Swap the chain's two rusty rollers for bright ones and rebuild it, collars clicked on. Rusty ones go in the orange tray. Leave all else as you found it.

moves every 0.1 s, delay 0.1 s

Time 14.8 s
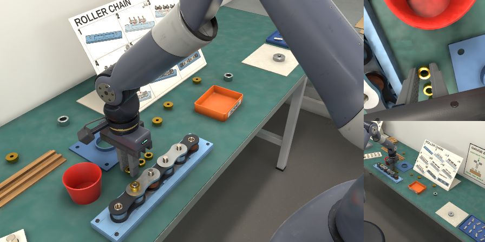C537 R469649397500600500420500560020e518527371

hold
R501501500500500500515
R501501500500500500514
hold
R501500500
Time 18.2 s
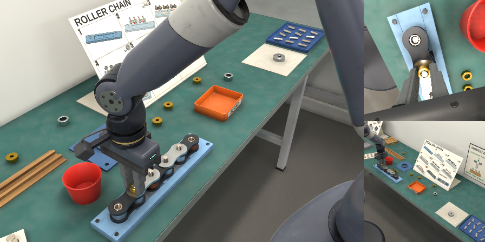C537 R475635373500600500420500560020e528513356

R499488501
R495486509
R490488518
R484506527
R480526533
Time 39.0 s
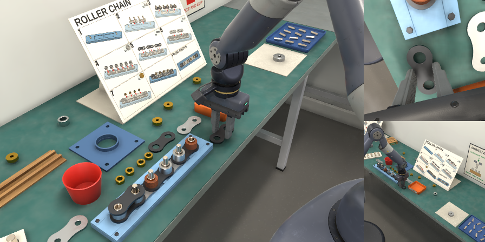C537 R526650430500600500420500560028e548519392

hold
R500500499500500500516
hold
hold
hold
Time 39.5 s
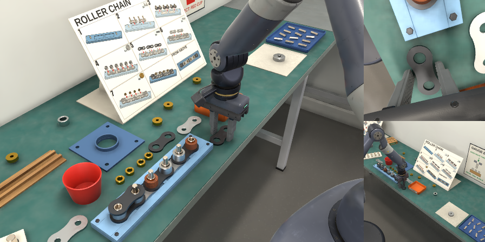C537 R526650430500600500420500560044e548519392

hold
hold
R501497500
R501493500
R500484499500500500503
R499473498
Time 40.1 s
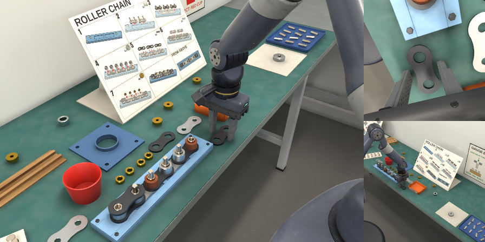C537 R526647430500600500420500560044e549517390

R492465493
R480463483
R468470474500499500503
R462485469500499500503
R465503471500500500496
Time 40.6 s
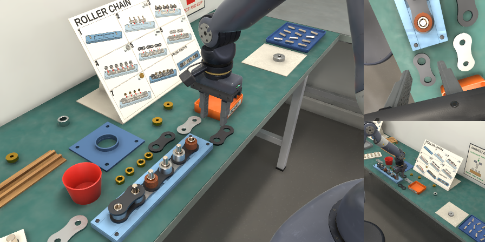C537 R515631422500600500419500559047e548509377

R475523479
R487531489
R496525497
R500515499
R501506500
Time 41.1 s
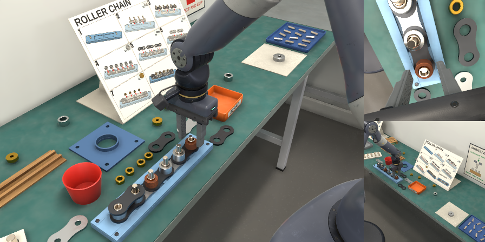C537 R505642414501600500419500559041e539515379

hold
hold
hold
R501499499500500500476
hold
R501500500
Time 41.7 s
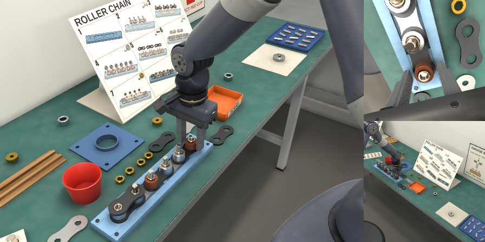C537 R505643414500600500419500559035e539515380

hold
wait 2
R501499500
R501494500
R501488500
R501484499
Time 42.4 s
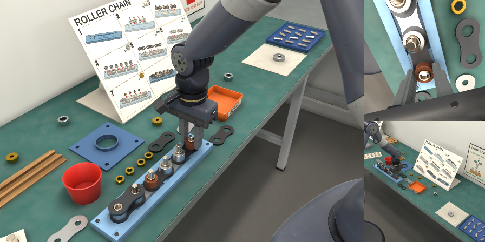C537 R505641414500600500419500559028e540514379

R501483499
R501489500
hold
hold
hold
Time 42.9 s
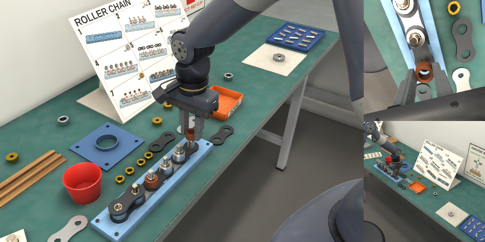C537 R505636414500600500419500559028e542511377

R503488506
R507478515
R513483529
R519494543
R522501550
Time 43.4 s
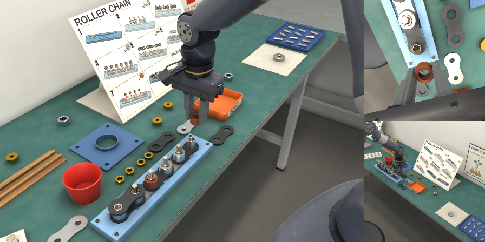C537 R511630427500600500419500559028e547511380

R522504551500500500500
R522506552
R522506550
R522505550
R521505548
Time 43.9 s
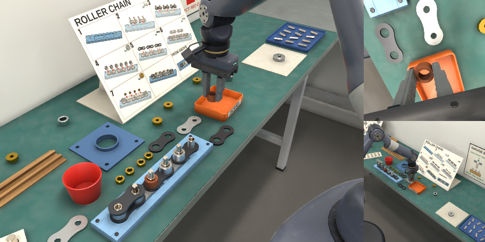C537 R523633455500600499419501559028e552521396

R518507539
R513508528
R507505515
hold
R500499499501500501500
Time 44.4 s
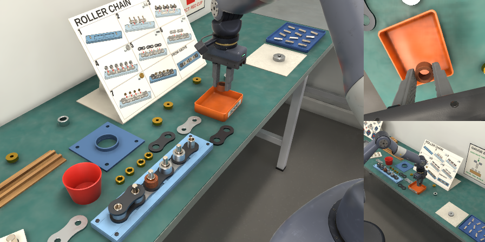C537 R529636468501600500419501559028e554528404

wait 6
R500499499
hold
hold
hold
R503507498
R505515498
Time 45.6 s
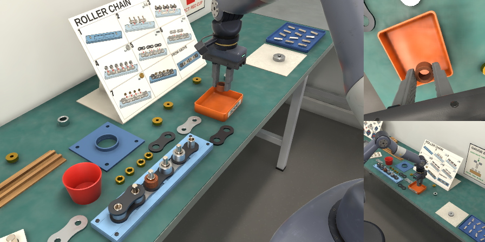C537 R529637468500600500419500559028e554528405

R505520498
R503520498
R501515499
R500510499
hold
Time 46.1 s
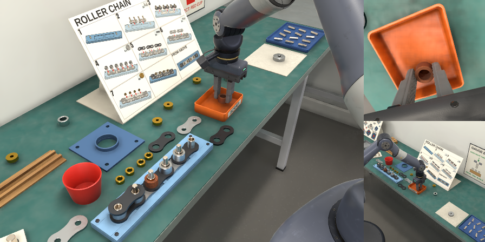C537 R530647467500600500419500559028e553532408

R501500499
hold
hold
R500499500500500500515
R500499500500500500512
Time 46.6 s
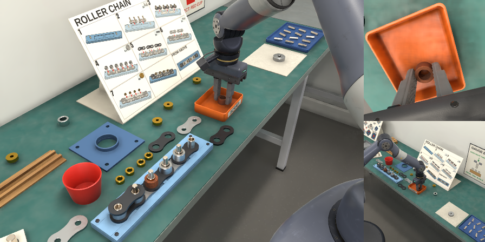C537 R530647467500600500419500559030e553532408

hold
hold
R501499499
R501495499
R501490499
R501486499
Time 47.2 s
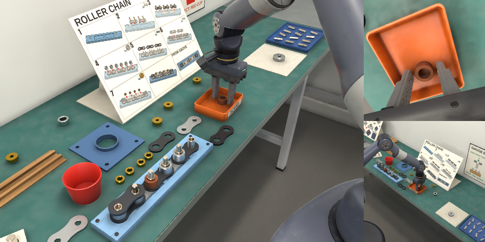C537 R530645467500600500419500559040e553531407

R501485501500500500505
R503481511
R505478524
R507484538500500500497
R510492549
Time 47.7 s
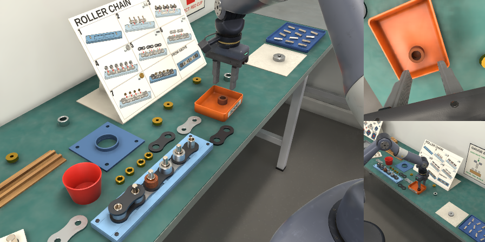C537 R532636478500600500420500559042e556533409

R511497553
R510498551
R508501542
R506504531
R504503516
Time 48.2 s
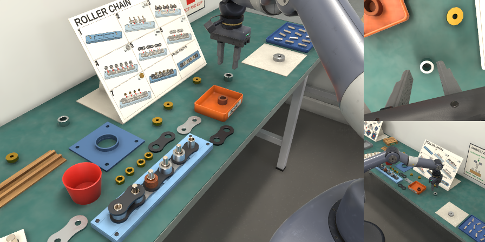C537 R537636502500600499420501559042e558557423

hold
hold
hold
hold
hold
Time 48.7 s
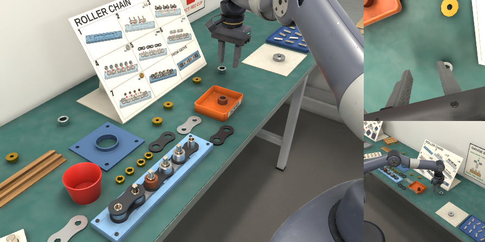C537 R538636503500600500420500559042e558559423

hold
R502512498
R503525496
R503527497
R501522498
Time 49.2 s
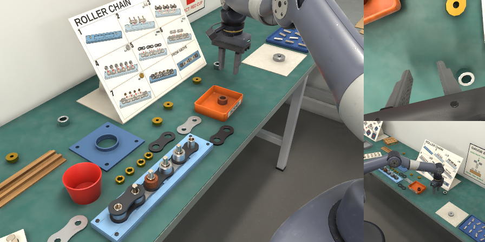C537 R539645502500600500420500559042e558561424

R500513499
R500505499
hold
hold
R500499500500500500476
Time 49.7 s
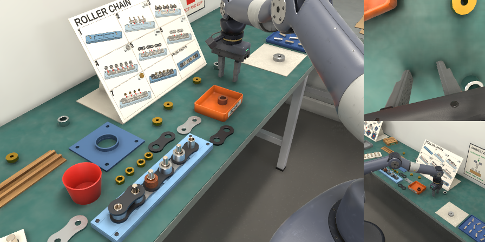C537 R539648502500600500420500559042e558563424

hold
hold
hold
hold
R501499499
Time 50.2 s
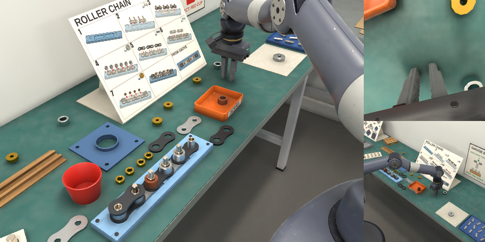C537 R539649502500600500420500559018e558563424

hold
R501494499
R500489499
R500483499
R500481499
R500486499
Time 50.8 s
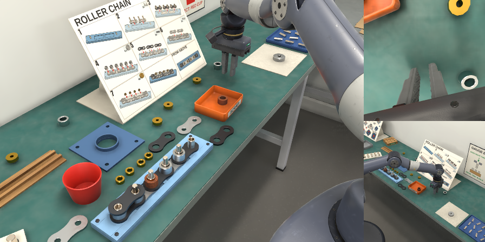C537 R539642502500600500420500559018e558560423

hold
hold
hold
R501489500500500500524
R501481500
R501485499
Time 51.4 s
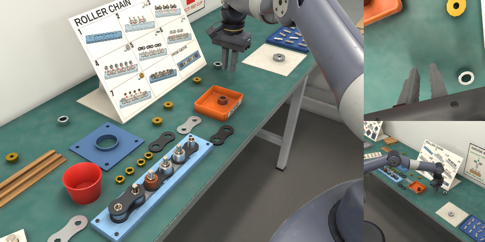C537 R539638502500600500420500559025e559557423

hold
hold
hold
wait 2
B504502498
B515506492
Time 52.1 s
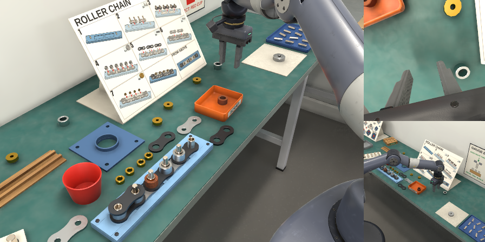C537 R539636502500600500420500560042e558557423

B530512485
B541517480
B545519478
B542517479
B533513483
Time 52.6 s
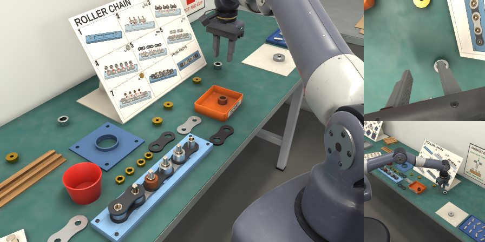C537 R533636517500600500424500565042e547557438

B518508490
hold
hold
hold
hold
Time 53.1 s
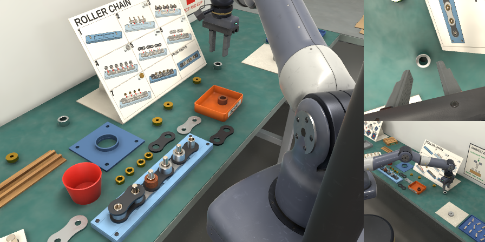C537 R532636522500600500425500567042e544557441

R499500500
hold
hold
hold
R501513498
R502525496
